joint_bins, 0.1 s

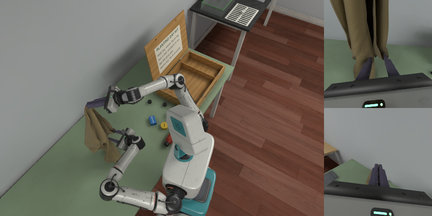R joints 142 18 -96 78 -92 64 51, 590 -4 607, 87 27 -41, 29 -96 0, 3. L joints 106 16 -98 115 -136 79 109, 538 -43 260, 82 -20 -54, -11 -97 21, 44. Torso joints 341. Base. Camera -20 551 1621, 21 -54 -81, -93 -36 0

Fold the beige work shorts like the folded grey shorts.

128 128 128 128 128 128 128 0 128 128 128 128 128 128 128 88 128 128 128 128
